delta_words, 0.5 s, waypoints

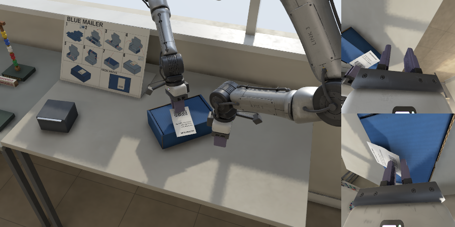R 13 880 961, 12 96 -26, -37 29 88, 15. L 148 814 742, 0 100 0, -28 0 -96, 34. Base. Camera 1778, -1 69 73, 100 2 0

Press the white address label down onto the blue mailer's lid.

R left 1 up 2 away 1 tipnear 18 tipright 8 L right 0 tipaway 0 B500500500
